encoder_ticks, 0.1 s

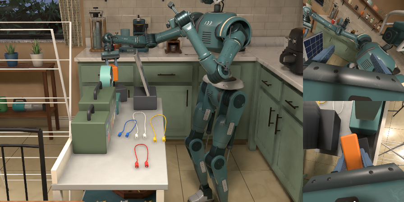R joints 62 39 -43 55 -99 96 -82, 575 -325 1002, -1 42 -91, 100 -1 -1, 40. L joints 51 34 -10 110 -44 88 -9, 336 119 1335, -37 -92 -13, -88 29 38, 110. Torso joints 489. Base. Camera 1135 1720 1494, -35 -88 -31, -93 38 0
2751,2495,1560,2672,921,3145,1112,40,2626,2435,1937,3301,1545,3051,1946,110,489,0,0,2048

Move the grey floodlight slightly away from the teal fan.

2753,2499,1562,2676,925,3150,1116,0,2622,2437,1940,3305,1546,3051,1946,110,489,0,0,2048
